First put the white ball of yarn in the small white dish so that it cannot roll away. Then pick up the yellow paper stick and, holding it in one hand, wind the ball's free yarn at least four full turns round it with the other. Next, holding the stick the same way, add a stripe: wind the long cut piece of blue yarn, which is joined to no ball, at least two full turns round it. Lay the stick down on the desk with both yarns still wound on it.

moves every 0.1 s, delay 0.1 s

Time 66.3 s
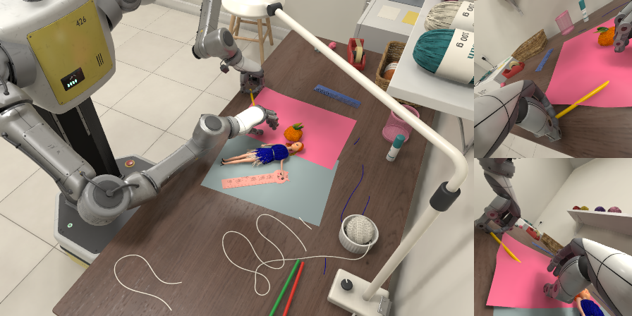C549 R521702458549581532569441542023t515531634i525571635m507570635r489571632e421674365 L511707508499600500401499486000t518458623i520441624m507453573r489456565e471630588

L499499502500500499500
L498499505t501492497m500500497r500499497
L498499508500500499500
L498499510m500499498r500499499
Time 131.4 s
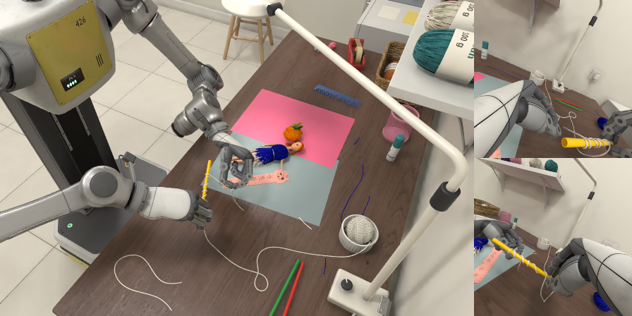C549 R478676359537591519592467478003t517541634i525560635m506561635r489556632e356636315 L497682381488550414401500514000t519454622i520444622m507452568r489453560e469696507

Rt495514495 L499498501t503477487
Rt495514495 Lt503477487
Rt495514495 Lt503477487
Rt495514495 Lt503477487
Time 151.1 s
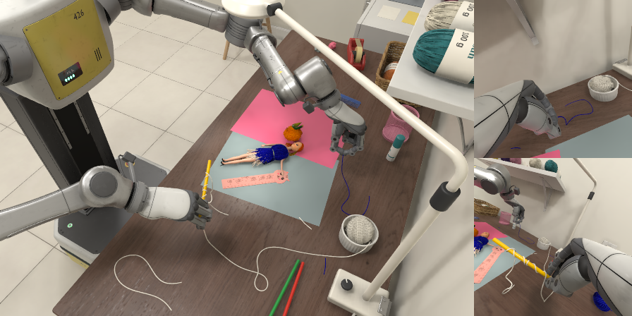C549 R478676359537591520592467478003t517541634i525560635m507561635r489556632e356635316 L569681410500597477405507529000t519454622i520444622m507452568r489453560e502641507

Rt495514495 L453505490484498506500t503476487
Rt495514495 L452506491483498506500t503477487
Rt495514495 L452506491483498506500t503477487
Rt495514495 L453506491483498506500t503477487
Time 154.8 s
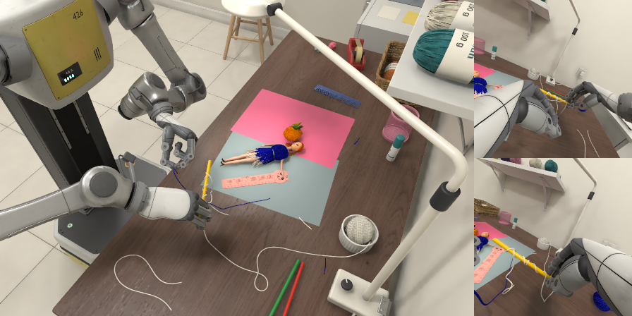C549 R478676359537591519592467478003t517541634i525560635m507561635r489556632e356635316 L461671388489550414401501514000t519454621i520444622m507452568r489453560e455700503

Rt495514495 L507466503t503477487e525482484
Rt495514495 L515457502t503477487e531475480
Rt495514495 L525457500t503477487e530474482
Rt495514495 L532462498t503477487e528475487
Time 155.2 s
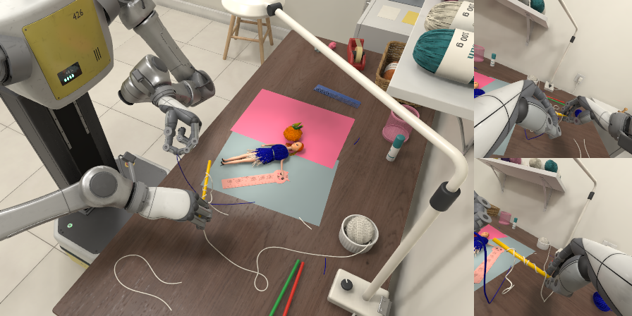C549 R478676359537591519592467478003t517541634i525560635m507561635r489556632e356635316 L466656388488550414401501514000t519454621i520444622m507452568r489453560e463694497

Rt495514495 L539471496t503477487e526477494
Rt495514495 L543480494t503477487e522480500
Rt495514495 L545489492t503477487e518484504
Rt495514495 L546496490t503477487e515487506
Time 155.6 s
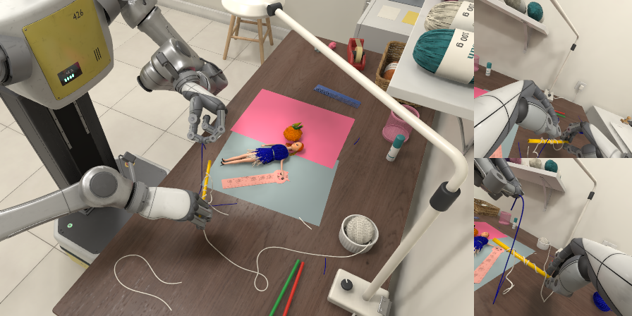C549 R478676359537591519592467478003t517541634i525560635m507561635r489556632e356635316 L483645385488550414401500514000t519454621i520444622m507452568r489453560e474684493

Rt495514495 L547501489t503477487e513488505
Rt495514495 L548501488t503477487e512488503
Rt495514495 L548502489t503477487e512487501
Rt495514495 L548501489t503477487e512486500
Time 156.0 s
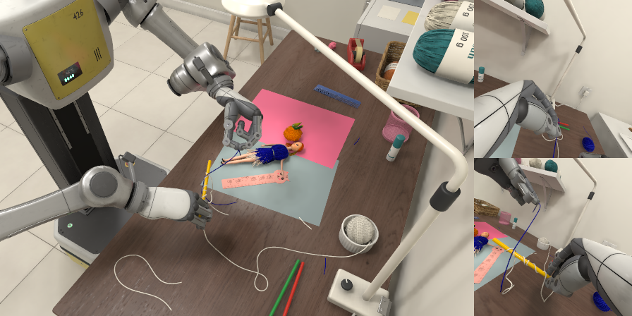C549 R478676359537591519592467478003t517541634i525560635m507561635r489556632e356635316 L503645380488550414401500514000t519454621i520444622m507452568r489453560e480678495

Rt495514495 L544503492t503477487e510488500
Rt495514495 L537505495t503477487e507491500
Rt495514495 L527509498t503477487e503497501
Rt495514495 L517512501t503477487e499502503
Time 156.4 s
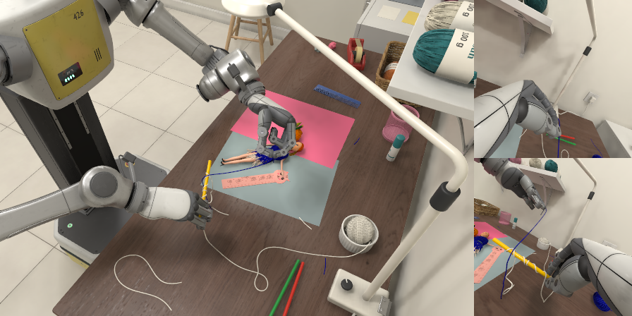C549 R478676359537591519592467478003t517541634i525560635m507561635r489556632e356635316 L521647377488550414401500514000t519454621i520444622m507452568r489453560e485672496

Rt495514495 L512518503t503477487e496506505
Rt495514495 L511523505t503477487e494509507
Rt495514495 L511535507t503477487e491515510
Rt495514495 L512546509t503477487e487520513
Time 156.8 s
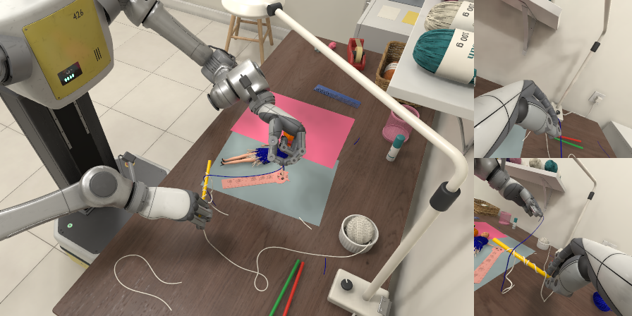C549 R478676359537591519592467478003t517541634i525560635m507561635r489556632e356635316 L526655377488550414401501514000t519454621i520444622m507452568r489453560e484674498

Rt495514495 L507552512t503477487e483523515
Rt495514495 L500553513t503477487e479524516
Rt495514495 L490551515t503477487e475527516
Rt495514495 L481547516t503477487e472528516
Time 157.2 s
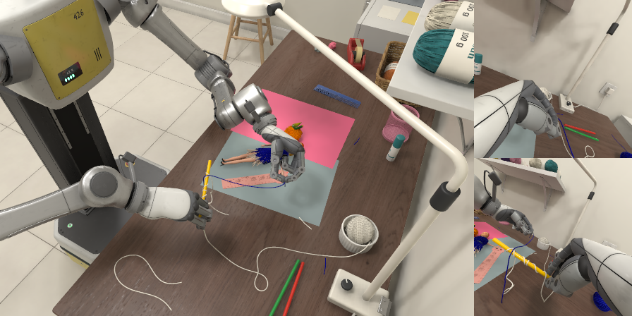C549 R478676359537591519592467478003t517541634i525560635m507561635r489556632e356635316 L529675381488550414401501514000t519454621i520444622m507452568r489453560e477683504

Rt495514495 L468537516t503477487e469528516
Rt495514495 L456526515t503477487e466527515
Rt495514495 L449515513t503477487e465525513
Rt495514495 L446508512t503477487e465522511
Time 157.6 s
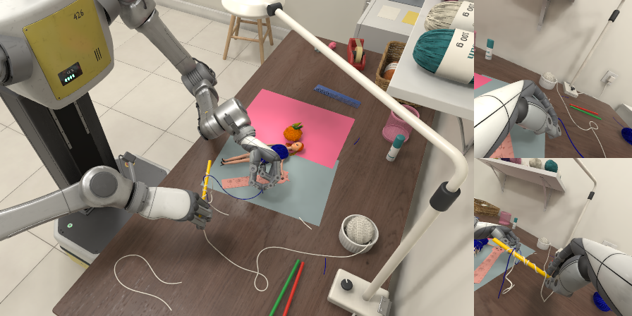C549 R478676359537591520592467478003t517541634i525560635m507561635r489556632e356635316 L513693388489550414401501513000t519454621i520444622m507452568r489453560e463696512

Rt495514495 L445502511t503477487e466519509
Rt495514495 L444499510t503477487e466517507
Rt495514495 L444496508t503477487e466515504
Rt495514495 L445494507t503477487e468513502
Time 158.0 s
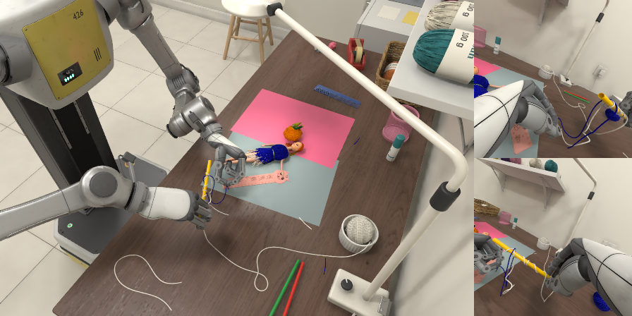C549 R478676359537591519592467478003t517541634i525560635m507561635r489556632e356635316 L490694392489550414401501513000t519454621i520444622m507452568r489453560e448705516

Rt495514495 L462495504t503477487e479508500
Rt495514495 Lt503477487e493502500
Rt495514495 L498499501t503477487
Rt495514495 L500499501t503477487
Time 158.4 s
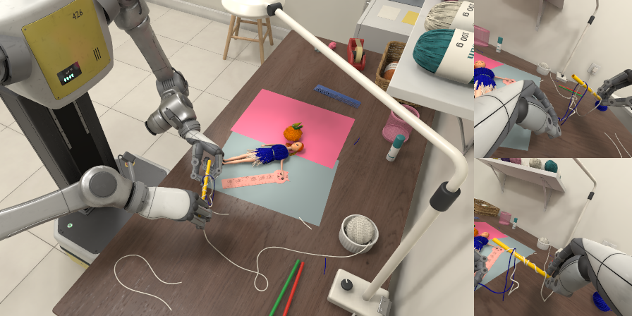C549 R478676359537591519592467478003t517541634i525560635m507561635r489556632e356635316 L477692393489550414401501513000t519454621i520444622m507452568r489453560e438708516

Rt495514495 Lt503477487
Rt495514495 Lt503477487
Rt495514495 Lt503477487
Rt495514495 Lt503477487
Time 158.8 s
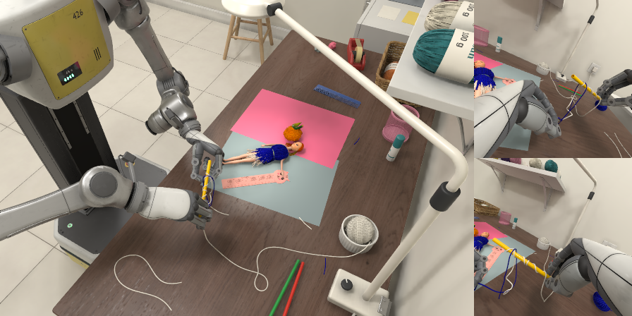C549 R478676359537591519592467478003t517541634i525560635m507561635r489556632e356635316 L477692393489550414401501514000t519454621i520444622m507452568r489453560e438708516

Rt495514495 Lt503477487
Rt495514495 Lt503477487
Rt495514495 Lt503477487
Rt495514495 Lt503477487
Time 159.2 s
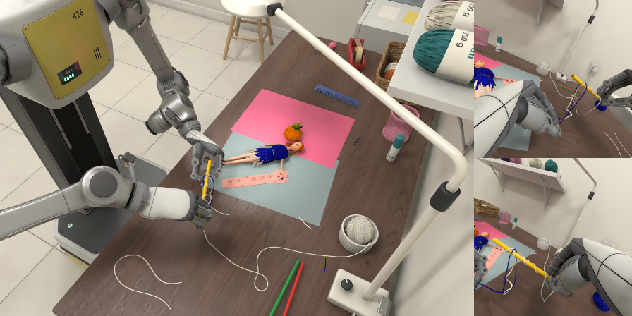C549 R478676359537591519592467478003t517541634i525560635m507561635r489556632e356635316 L477692393489550414401501514000t519454621i520444622m507452568r489453560e438708516

Rt495514495 Lt503477487
Rt495514495 Lt503477487
Rt495514495 Lt503477487
Rt495514495 Lt503477487
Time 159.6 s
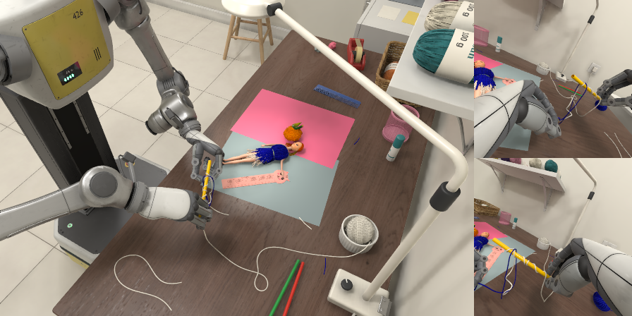C549 R478676359537591519592467478003t517541634i525560635m507561635r489556632e356635316 L477692393489550414401501514000t519454621i520444622m507452568r489453560e438708516

Rt495514495 Lt503477487
Rt495514495 Lt503477487
Rt495514495 Lt503477487
Rt495514495 Lt503477487
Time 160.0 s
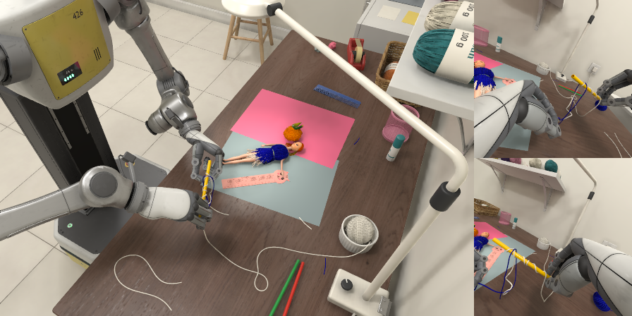C549 R478676359537591519592467478003t517541634i525560635m507561635r489556632e356635316 L477692393489550414401501514000t519454621i520444622m507452568r489453560e438708516

Rt495514495 Lt503477487
Rt495514495 Lt503477487
Rt495514495 Lt503477487
Rt495514495 Lt503477487
Rt495514495 Lt503477487
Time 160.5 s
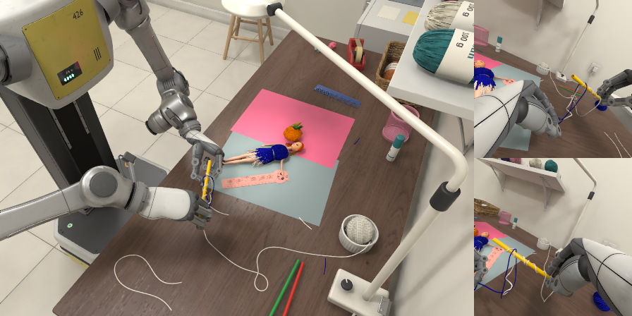C549 R478676359537591519592467478003t517541634i525560635m507561635r489556632e356635316 L477692393489550414401501514000t519454621i520444622m507452568r489453560e438708516

Rt495514495 Lt503477487
Rt495514495 Lt503477487
Rt495514495 Lt503477487
Rt495514495 Lt503477487
Rt495514495 Lt503477487
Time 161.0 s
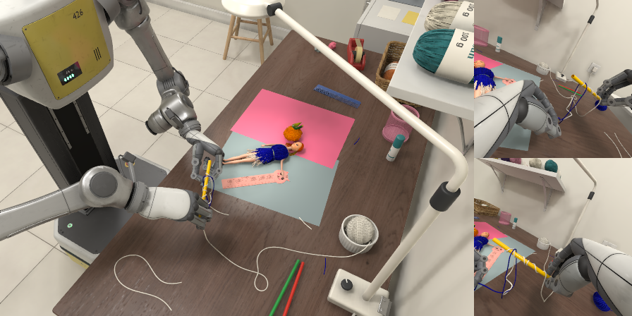C549 R478676359537591519592467478003t517541634i525560635m507561635r489556632e356635316 L477692393489550414401501514000t519454621i520444622m507452568r489453560e438708516

Rt495514495 Lt503477487
Rt495514495 Lt503477487
Rt495514495 Lt503477487
Rt495514495 Lt503477487
Rt495514495 Lt503477487
Rt495514495 Lt503477487
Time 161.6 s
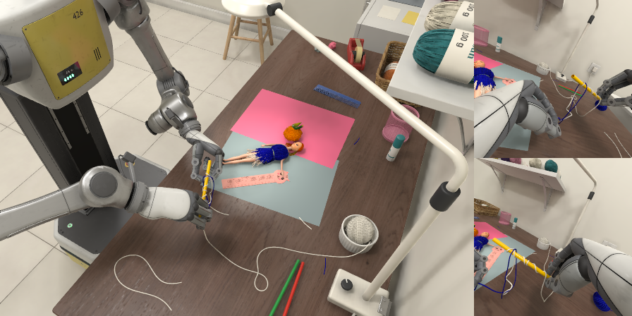C549 R478676359537591519592467478003t517541634i525560635m507561635r489556632e356635316 L477692393489550414401501514000t519454621i520444622m507452568r489453560e438708516

Rt495514495 Lt503477487
Rt495514495 Lt503477487
Rt495514495 Lt503477487
Rt495514495 Lt503477487
Rt495514495 Lt503477487
Rt495514495 Lt503477487
Rt495514495 Lt503477487
Rt495514495 Lt503477487
Rt495514495 L494496502t503477487
Rt495514495 L475486505500500501500t503477487e496502499
Rt495514495 L459474507t503477487e503500496
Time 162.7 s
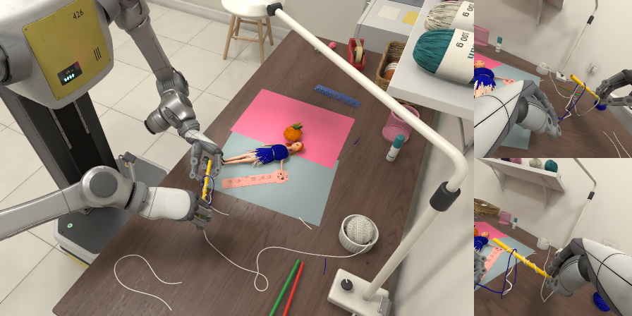C549 R478676359537591519592467478003t517541634i525560635m507561635r489556632e356635316 L475691394488550414401500514000t519454621i520444622m507452568r489453560e438708516

Rt495514495 L459462504t503477487e519494488
Rt495514495 L468455498t503477487e532487475
Rt495514495 L481450491t503477487e547477464
Rt495514495 L493448487t503477487e555468458
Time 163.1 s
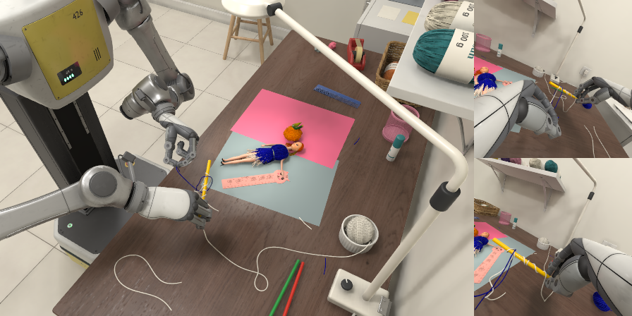C549 R478676359537591519592467478003t517541634i525560635m507561635r489556632e356635316 L460675394489550414401500513000t519454621i520444622m507452568r489453560e443706511

Rt495514495 L506448484t503477487e552464458
Rt495514495 L517450483t503477487e550459465
Rt495514495 L528456483t503477487e543461475
Rt495514495 L538464485t503477487e532468484
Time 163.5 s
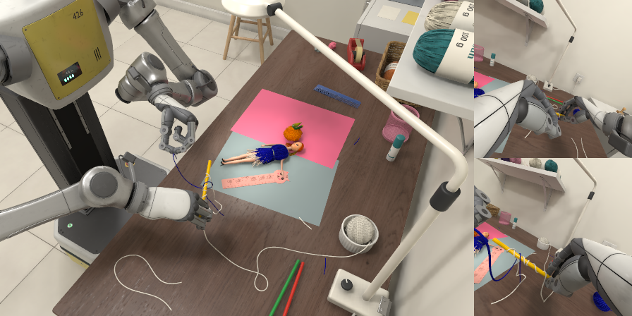C549 R478676359537591519592467478003t517541634i525560635m507561635r489556632e356635316 L464654386488550414401500514000t519454621i520444622m507452568r489453560e465692494

Rt495514495 L545474486t503477487e519481490
Rt495514495 L551482487t503477487
Rt495514495 L553488488t503477487
Rt495514495 L554492490t503477487
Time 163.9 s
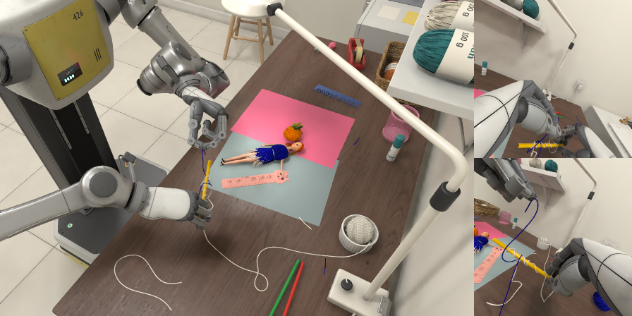C549 R478676359537591519592467478003t517541634i525560635m507561635r489556632e356635316 L484644380487550415401499514000t519454621i520444622m507452568r489453560e476681489

Rt495514495 L555498492t503477487e516485508
Rt495514495 L553506494t503477487e513488511
Rt495514495 L546521500t503477487
Rt495514495 L537536505t503477487
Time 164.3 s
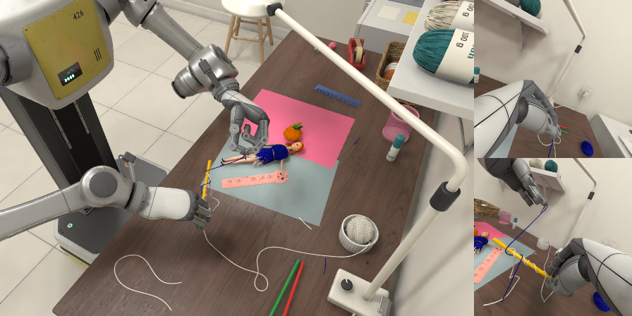C549 R478676359537591519592467478003t517541634i525560635m507561635r489556632e356635316 L506644376487550415401499514000t519454621i520444622m507452568r489453560e482674492

Rt495514495 L527546509t503477487
Rt495514495 L520549512t503477487e487521522
Rt495514495 L512551514t503477487e485522523
Rt495514495 L504551516t503477487e481523522
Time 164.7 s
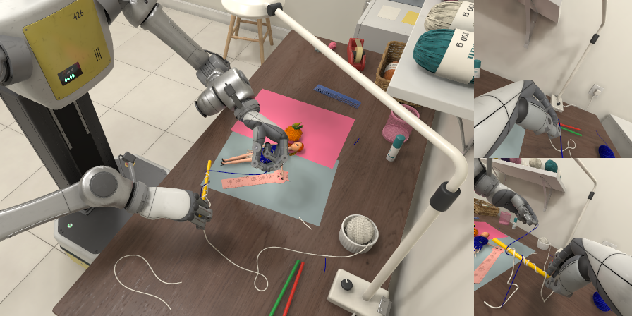C549 R478676359537591519592467478003t517541634i525560635m507561635r489556632e356635316 L517664379488550414401500514000t519454621i520444622m507452568r489453560e479680501

Rt495514495 L495550517t503477487e476525521
Rt495514495 L487548518t503477487e473525520
Rt495514495 L479544518t503477487
Rt495514495 L470537517t503477487
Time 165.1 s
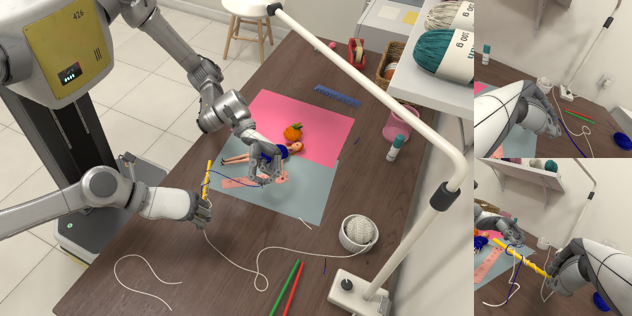C549 R478676359537591519592467478003t517541634i525560635m507561635r489556632e356635316 L514685386488550414401500514000t519454621i520444622m507452568r489453560e470691510

Rt495514495 L458522514t503477487
Rt495514495 L449508512t503477487e468520510
Rt495514495 L445500510t503477487e470517508
Rt495514495 L444497509t503477487e469515505
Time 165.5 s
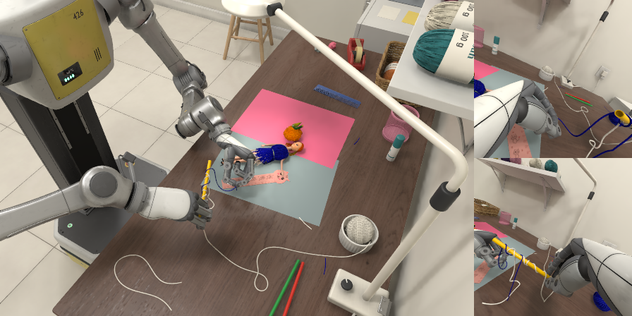C549 R478676359537591520592467478003t517541634i525560635m507561635r489556632e356635316 L496693392489550414401500513000t519454621i520444622m507452568r489453560e454701517

Rt495514495 L444494508t503477487e468514502
Rt495514495 L452492506t503477487e473511499
Rt495514495 L472494503t503477487
Rt495514495 L491497501t503477487
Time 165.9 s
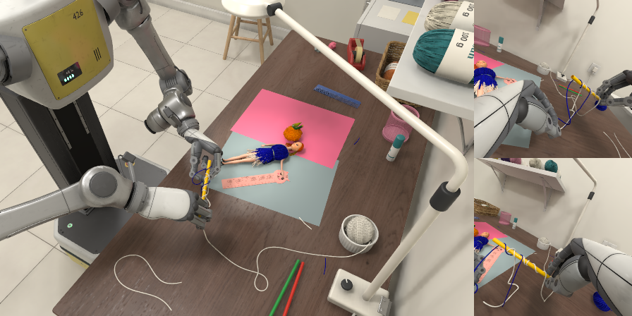C549 R478676359537591519592467478003t517541634i525560635m507561635r489556632e356635316 L475691394489550414401500513000t519454621i520444622m507452568r489453560e441708518

Rt495514495 Lt503477487
Rt495514495 Lt503477487
Rt495514495 Lt503477487
Rt495514495 Lt503477487
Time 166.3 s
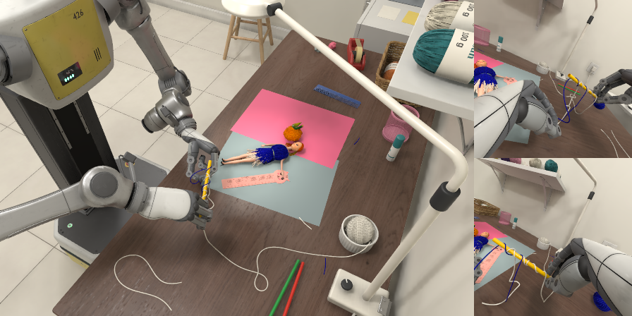C549 R478676359537591519592467478003t517541634i525560635m507561635r489556632e356635316 L474691394488550414401500514000t519454621i520444622m507452568r489453560e440708517

Rt495514495 Lt503477487
Rt495514495 Lt503477487
Rt495514495 Lt503477487
Rt495514495 Lt503477487
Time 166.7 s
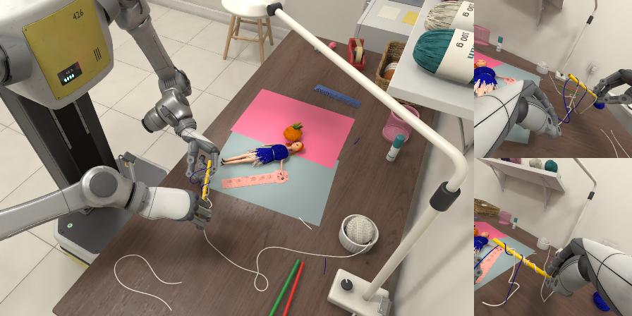C549 R478676359537591519592467478003t517541634i525560635m507561635r489556632e356635316 L474691394488550414401500514000t519454621i520444622m507452568r489453560e440708517

Rt495514495 Lt503477487
Rt495514495 Lt503477487
Rt495514495 Lt503477487
Rt495514495 Lt503477487
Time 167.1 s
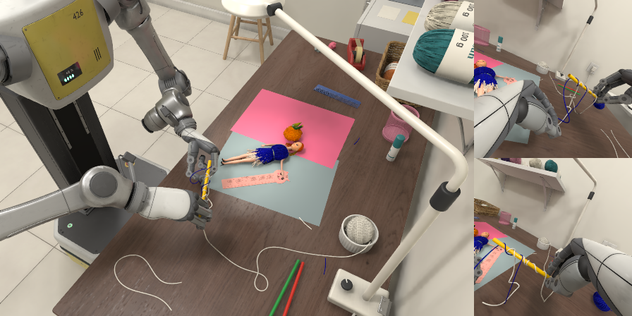C549 R478676359537591519592467478003t517541634i525560635m507561635r489556632e356635316 L474691394488550414401500514000t519454621i520444622m507452568r489453560e440708517

Rt495514495 Lt503477487
Rt495514495 L496499500t503477487
Rt495514495 L487498497t503477487
Rt495514495 L477495493t503477487e493502489
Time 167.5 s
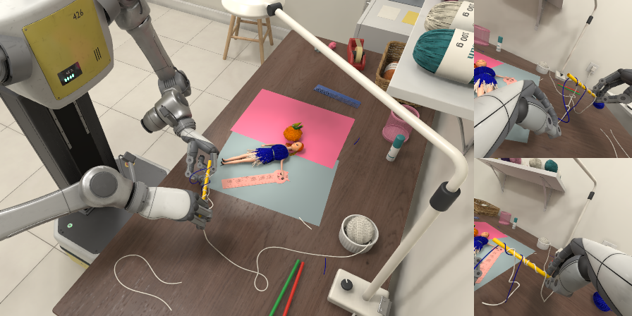C549 R478676359537591519592467478003t517541634i525560635m507561635r489556632e356635316 L473691394488550414401500514000t519454621i520444622m507452568r489453560e439708517

Rt495514495 L470489488t503477487e504498485
Rt495514495 L467483484t503477487e517493480
Rt495514495 L470477482t503477487e526488473
Rt495514495 L475471481t503477487e528486467
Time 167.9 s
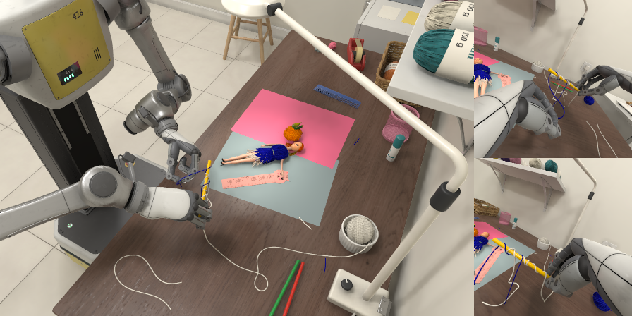C549 R478676359537591519592467478003t517541634i525560635m507561635r489556632e356635316 L460686388489550414401500513000t519454621i520444622m507452568r489453560e440707511

Rt495514495 L482466481t503477487e521486462
Rt495514495 L489463482t503477487e524481461
Rt495514495 L498460484t503477487e536472464
Rt495514495 L507460486t503477487e546464469
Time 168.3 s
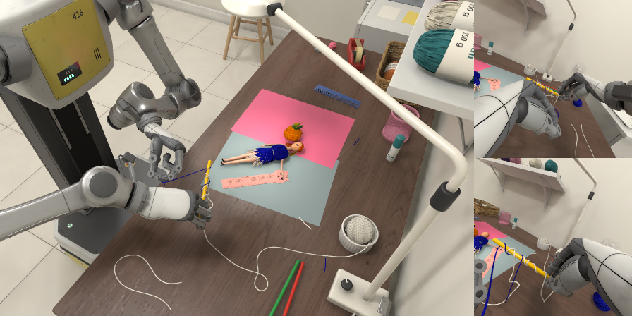C549 R478676359537591519592467478003t517541634i525560635m507561635r489556632e356635316 L454671379488550414401500513000t519454621i520444622m507452568r489453560e450701496

Rt495514495 L515462487t503477487e549459476
Rt495514495 L521465487t503477487e548456483
Rt495514495 L527469488t503477487e541460490
Rt495514495 L533474490t503477487e526473496
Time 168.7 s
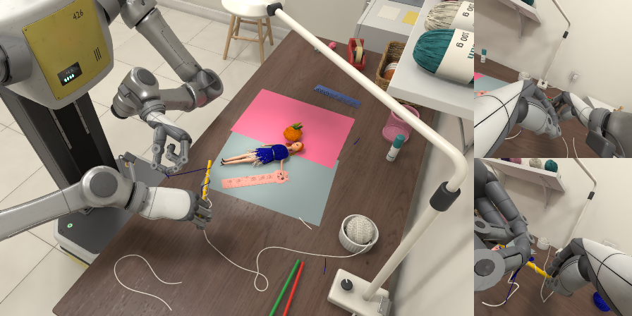C549 R478676359537591519592467478003t517541634i525560635m507561635r489556632e356635316 L461656373488550414401500514000t519454621i520444622m507452568r489453560e470684485

Rt495514495 L537481492t503477487e513486500
Rt495514495 L539488494t503477487e511491505
Rt495514495 L541496496t503477487e512492510
Rt495514495 L542503498t503477487e511494514
